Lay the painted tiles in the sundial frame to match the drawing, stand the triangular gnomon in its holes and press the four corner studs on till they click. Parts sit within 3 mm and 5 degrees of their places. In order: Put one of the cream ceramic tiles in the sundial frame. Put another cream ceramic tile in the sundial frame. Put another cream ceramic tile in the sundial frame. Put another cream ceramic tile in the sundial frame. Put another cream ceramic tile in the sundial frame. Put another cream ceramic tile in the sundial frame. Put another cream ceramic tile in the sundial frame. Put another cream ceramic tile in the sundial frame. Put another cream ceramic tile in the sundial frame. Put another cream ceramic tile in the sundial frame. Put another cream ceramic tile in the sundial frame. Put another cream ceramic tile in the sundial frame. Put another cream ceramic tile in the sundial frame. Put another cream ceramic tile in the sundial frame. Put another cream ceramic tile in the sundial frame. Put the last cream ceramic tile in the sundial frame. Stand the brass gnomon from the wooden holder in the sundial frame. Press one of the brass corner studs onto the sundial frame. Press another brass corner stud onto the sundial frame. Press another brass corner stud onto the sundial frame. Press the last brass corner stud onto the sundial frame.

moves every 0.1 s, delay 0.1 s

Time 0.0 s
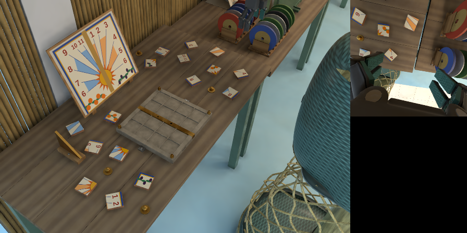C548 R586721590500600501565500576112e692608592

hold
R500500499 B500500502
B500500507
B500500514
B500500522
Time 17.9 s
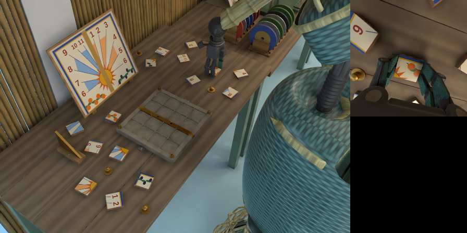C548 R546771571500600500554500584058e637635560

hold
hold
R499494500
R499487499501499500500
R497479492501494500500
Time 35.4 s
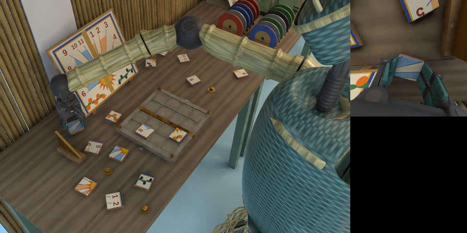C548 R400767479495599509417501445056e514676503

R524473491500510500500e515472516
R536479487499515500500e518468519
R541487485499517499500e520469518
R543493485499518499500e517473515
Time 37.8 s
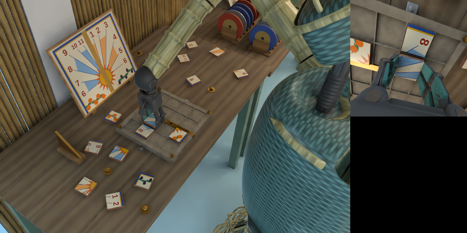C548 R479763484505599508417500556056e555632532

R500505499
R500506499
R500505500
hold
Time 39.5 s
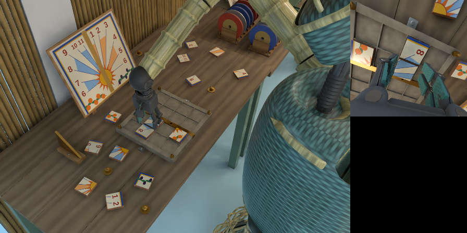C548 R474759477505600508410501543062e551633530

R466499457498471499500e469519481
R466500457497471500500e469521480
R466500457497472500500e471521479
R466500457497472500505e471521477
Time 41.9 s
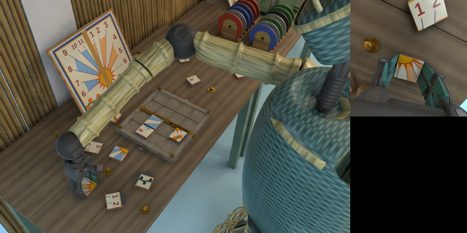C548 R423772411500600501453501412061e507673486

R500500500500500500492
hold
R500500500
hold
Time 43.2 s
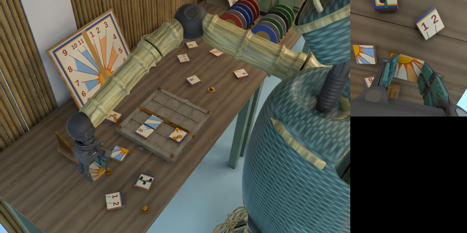C548 R432759421499600500436500423056e514661497

R531497529500518499500e522483529
R531498530500518499500e522485528
R531500530500519499500e523484527
R531500530500519499500e524485526
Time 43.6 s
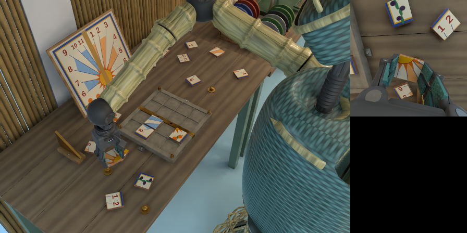C548 R446758435499600501417500444056e524653510

R531500530500518499500e525484524
R531500530500518500500e526484523
R531499530500518500500e527485523
R531499530500518499500e527487522
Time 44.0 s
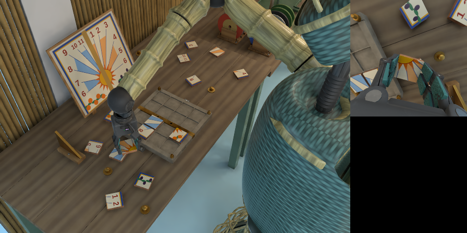C548 R459758448499600501405499469056e535646521

R531500530500518499500e527487521
R531500530500518499500e528487520
R530500529500518499500e529488519
R530500529500518499500e530488518
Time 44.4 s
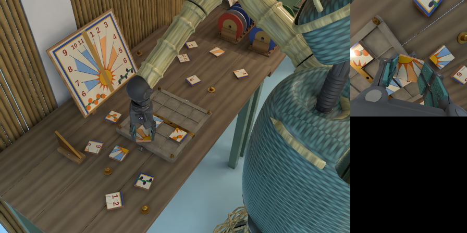C548 R473758461499600500400499497056e548640531

R530499529500518499500e530488517
R531499530500519500500e531488516
R531500529500518500500e532490516
R530501529500518499500e532491516
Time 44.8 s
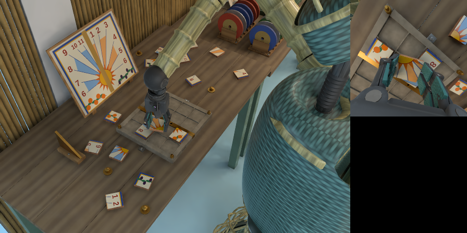C548 R486758474499600500403499525056e561634538

R529502529500518499500e531493514
R528503528500517499500e530494513
R524505523500514499500e525496511
R519508517500511500500e517499508
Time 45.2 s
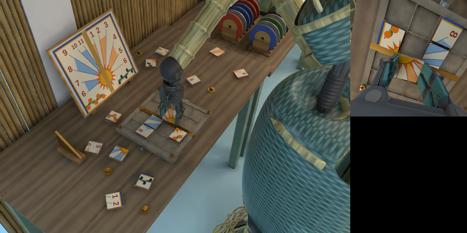C548 R499759487499600500413500550056e576631545

R510510510501506500500e506503504
R503510503
R500507499
hold
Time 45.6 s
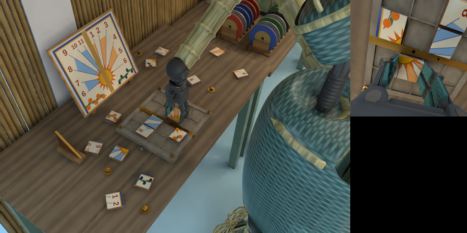C548 R503763491499600500417499556056e580632548

hold
hold
R499505500
R499509500
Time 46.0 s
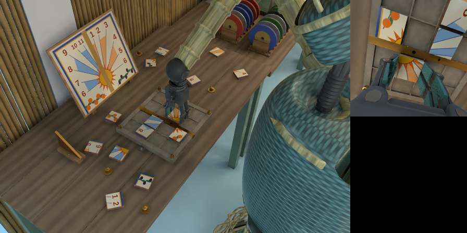C548 R503764491499600500417499556056e579632547

R500506500
R500501500
hold
hold
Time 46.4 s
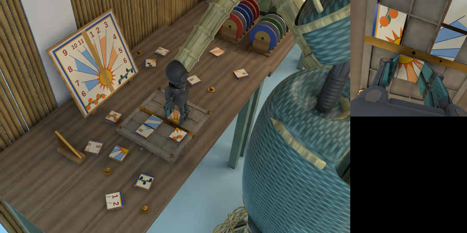C548 R503766491499600500417499556056e578633547

R500500499500500500505
hold
hold
R500500500
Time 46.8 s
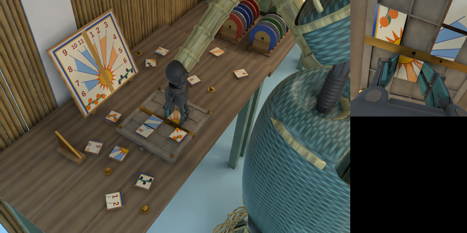C548 R503766491500600500417499556061e577633547

R500497500
R500491500
R497485494500502500500
R491484484500504500500e493492492
R484487473500506500503e480493486
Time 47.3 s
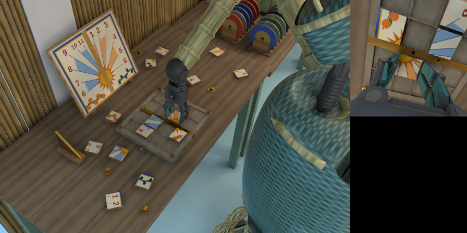C548 R502763490499600500418499557061e578631546

R478491463500508500500e468493478
R475495457500510500505e461494473
R474497456500510500500e460497471
R474498456500510500500e461498470
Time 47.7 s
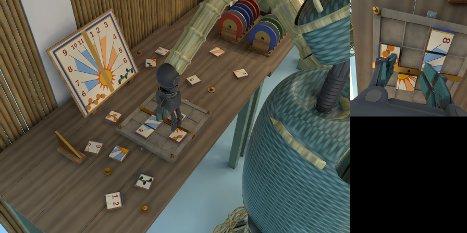C548 R494758475500600501425499566066e566628537

R475500455499511500500e462499468
R481500466499508500500e473506481
R490500484e490517503
R499500498500501501503e502525519
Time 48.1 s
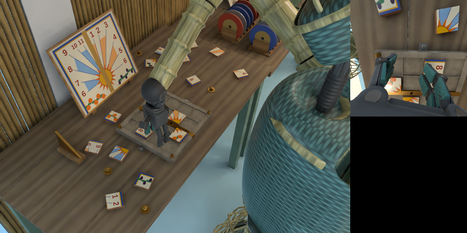C548 R483758457500600501436500577066e550628525

Re506528523
Re506529522
Re504530519
Re504530518
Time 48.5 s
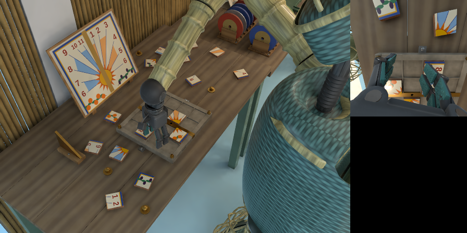C548 R483758456499600501436499577069e552639534

Re504531517
R500501500e504532516
Re503532514
Re503532513
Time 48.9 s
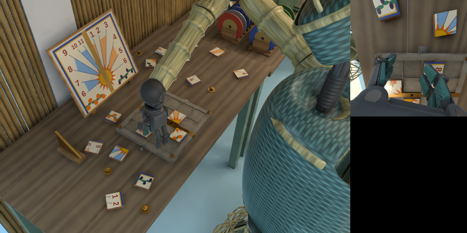C548 R483758456499600501436499577069e553653541

Re503534512
R498501497500500500503e500531508
R489500481500504500500e484518492
R479500464500509500500e467507476
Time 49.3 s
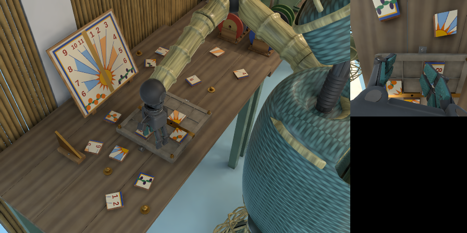C548 R483758456499600500436499577071e554667546

R474500455500510500500e460501467
R474500454500510500500e461501465
R475500455500510500500e462503463
R475500456500510500500e465503463
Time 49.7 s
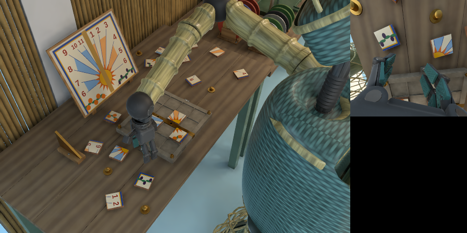C548 R472758438500600500448500585072e539669534

R475500456500511501500e468503463
R475500455500511501500e469504461
R475502456500510501500e471506461
R475505457500510501500e474515464
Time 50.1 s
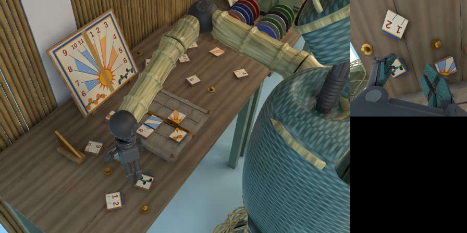C548 R461758418500600501463499593072e524670517

R477510460499509501500e476520465
R480514466499508501500e480517468
R487516478500505501500e487513478
R494515488500502501500
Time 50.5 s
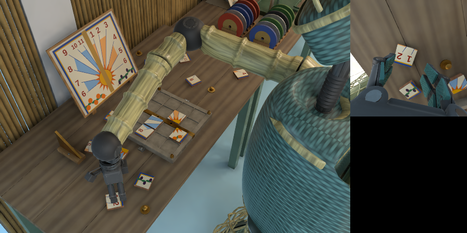C548 R451762401500600500476500597072e513677501

R498510496
hold
hold
hold
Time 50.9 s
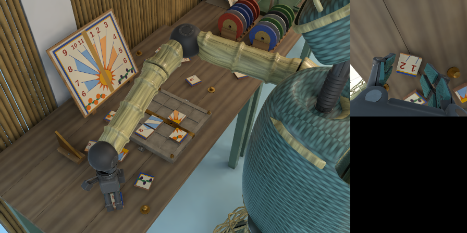C548 R450767398500600501478499598072e511680497

R500509500500499500500
R499516499500498499489
R499513499
R500505500
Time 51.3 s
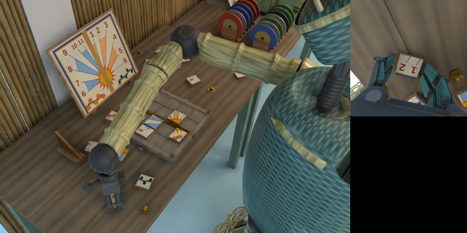C548 R450770398500600500476500597071e511682497

R501501500e501503502
Re501502502
hold
R500500500500500500492
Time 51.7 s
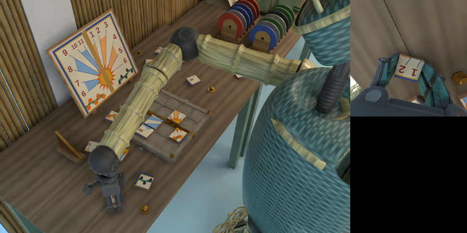C548 R450772398500600500476500597061e511683497

R500500500
hold
hold
hold
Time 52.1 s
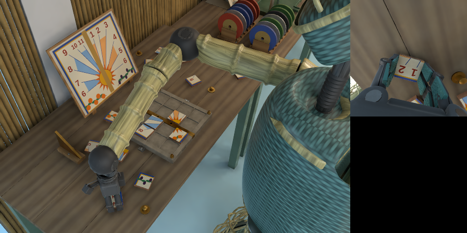C548 R449772398500600500476500597056e511683497

hold
R500494500
R501487501500499500500
R502479507500495501500e505490509
R504473516500490500500e510489518
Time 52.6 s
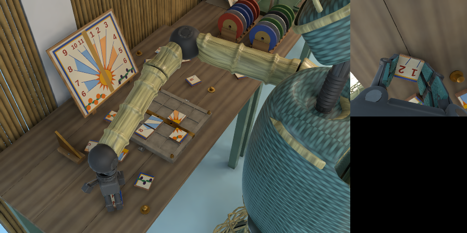C548 R449769398500600500475500597056e511681497

R508476531500483500500e516488528
R511482542500475500500e522490537
R513489548500471500500e525496540
R513494551500470499500e528497541
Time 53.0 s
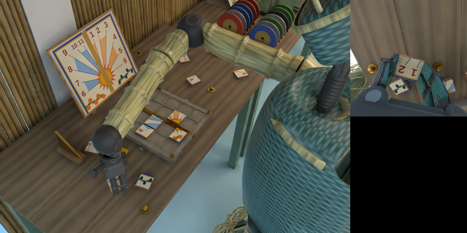C548 R453759410499600500452499588056e518676509

R513498552500469499500e528500538
R513499551500469500500e531501539
R514501551500470500500e532502537
R513501552501470500500e532502534
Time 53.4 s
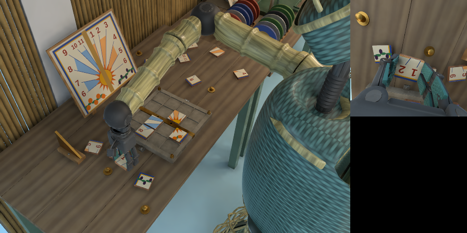C548 R458758432499600500417500556056e531676527

R513500550501469499500e532501531
R513499550500469499500e534500530
R513500551500470500500e535502529
R513500551501470500500e536502528
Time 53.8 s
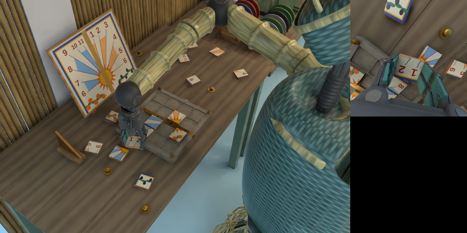C548 R464758455500600500401500512056e546677541

R514500551501469500500e537501526
R513500550500469500500e537501524
R513499551500469500500e537500522
R513500551501469500500e536502520
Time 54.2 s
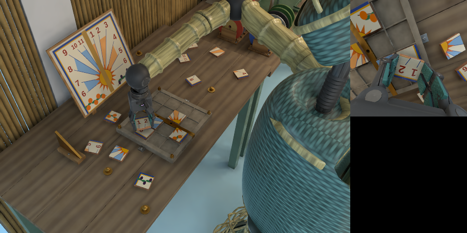C548 R470758478499600500406499466056e562678553

R513502550501470500500e535504518
R512503547501471500500e532503515
R510506539500476500500e525504511
R507508529500482499500e518506508
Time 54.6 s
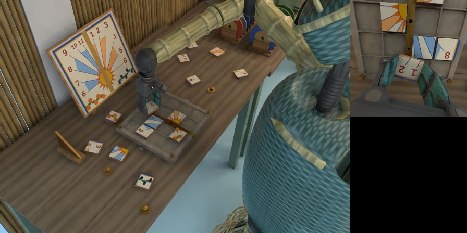C548 R475759500499600500431499428056e577679561

R504511515501490499500
R502512504501497500500
R500506499
hold
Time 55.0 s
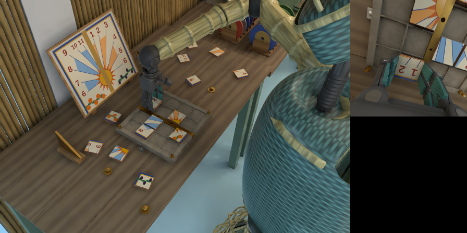C548 R477763508500600500444500417056e582681563

hold
R500500500
hold
R499502500
R498504500
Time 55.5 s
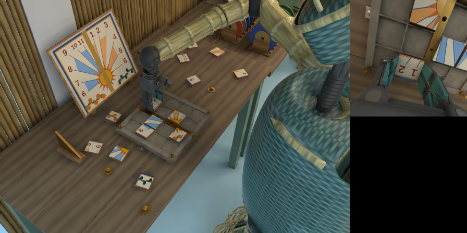C548 R477764508500600500444500417056e582681563

R499505500
R500504500
hold
hold
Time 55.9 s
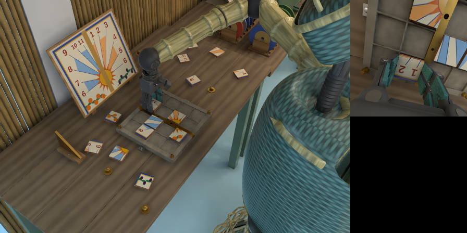C548 R477766508500600500444500417056e582682563

R500500499
hold
R500500500
hold
R500500500500500500505
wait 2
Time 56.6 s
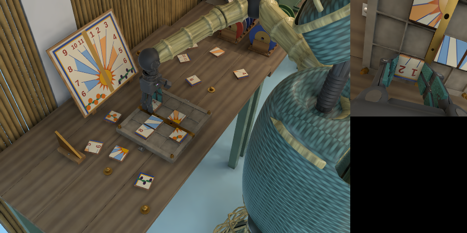C548 R477766508500600500444500417058e581682563

hold
R500497500
R500490500e501497500
R502485506500501500500e506497502
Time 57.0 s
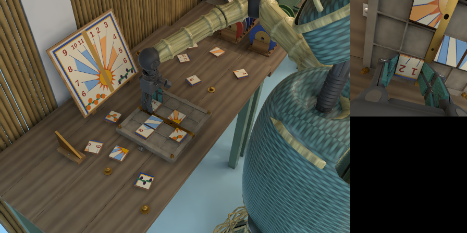C548 R477765508500600500444500417061e582682563

R507484517500503500500
R512488530500505500503
R517493541500507499500e529498509
R518495547500508499503e534501510
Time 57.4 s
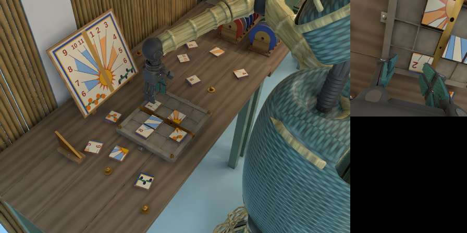C548 R481759518500600500440500420064e588679565

R519497550500508500500e535500509
R519499549500508500503e534501508
R519500548500508500500e530501506
R519500549501508500500e529500505
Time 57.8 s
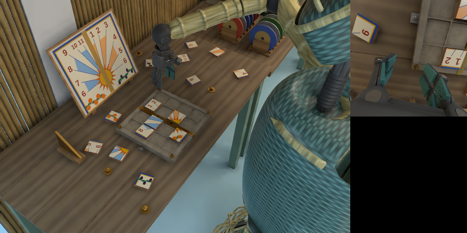C548 R489758540500600500430500429068e603680569

R519500548501508500500e527501504
R520500548500508500500e525500503
R520500548500508500500e522501502
R519500549501508500503e521502502
